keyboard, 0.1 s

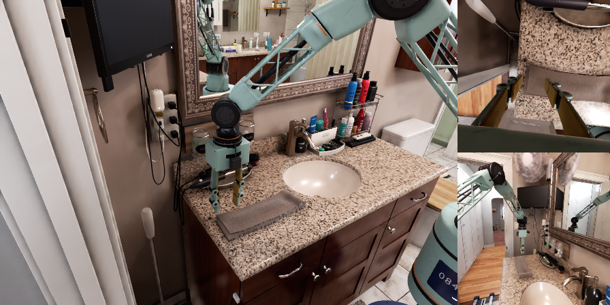R 2 614 744, 0 100 -1, 87 0 49, 66. Base. Camera 716, 1 49 87, 100 -2 0

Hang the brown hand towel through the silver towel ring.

-
